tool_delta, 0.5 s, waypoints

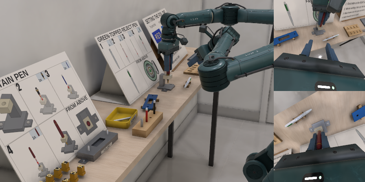R 137 485 1640, 0 100 0, -54 0 -84, 14. L 236 425 1514, -47 64 61, 78 -1 62, 45. Camera 579, 0 34 94, 100 0 0

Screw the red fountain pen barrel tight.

R500500500500500640499 L500500500
